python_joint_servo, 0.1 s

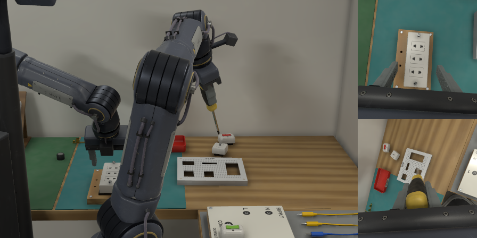R joints 40 -8 51 92 -23 68 -120, 443 -255 291, 49 -7 -87, -67 -66 -33, 29. L joints -15 34 48 111 115 -78 110, 383 -5 99, 44 16 -88, 34 -94 0, 76. Torso joints 394. Base. Camera -839 -609 726, 89 30 -35, 32 -95 0
right.servo_j([0.706, -0.134, 0.897, 1.601, -0.404, 1.188, -2.092])
right.gripper.move(0.029)
left.servo_j([-0.259, 0.601, 0.845, 1.931, 2.009, -1.355, 1.924])
left.gripper.move(0.076)
torso.move(0.394)
base.move(0.000, 0.000, 0.000)

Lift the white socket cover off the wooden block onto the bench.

right.gripper.move(0.000)
left.servo_j([-0.259, 0.612, 0.834, 1.930, 2.000, -1.350, 1.934])
